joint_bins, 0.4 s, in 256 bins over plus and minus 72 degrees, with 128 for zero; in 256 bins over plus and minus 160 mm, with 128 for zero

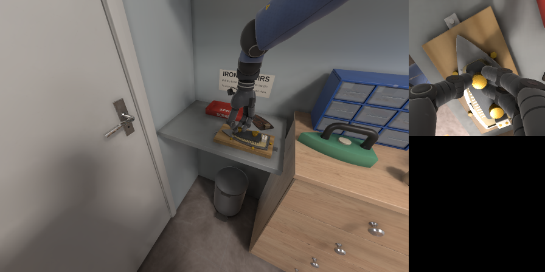R joints 143 5 -139 108 -35 39 -131, 698 30 926, 0 0 -100, 76 -64 0, 12, tips 0 -18 176, 15 16 177, -15 18 177. Torso joints 473. Base. Camera 138 22 1301, 75 23 -62, 28 -96 0

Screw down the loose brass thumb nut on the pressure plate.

121 134 138 126 113 125 200 0 128 128 128 128 128 128 128 128 128 128 128 128 128
